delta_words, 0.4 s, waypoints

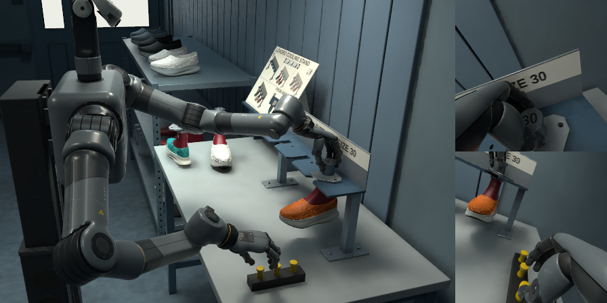R 103 745 1039, 26 92 28, 96 -28 0, 34, tips 17 22 124, 26 72 125, 6 72 124, -15 72 121. L 320 571 1284, 20 96 -20, -87 8 -49, 31, tips 18 -21 124, 26 -69 125, 6 -69 125, -14 -64 121. Base. Camera 834, 1 38 92, 100 -2 0

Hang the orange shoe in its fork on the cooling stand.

R right 1 down 1 tipaway 0 open 1t500500500i500500500m500500500r500500500 L up 3 away 1 tipaway 0 open 7t500504500i501495500m500495500r499494500 B500500500
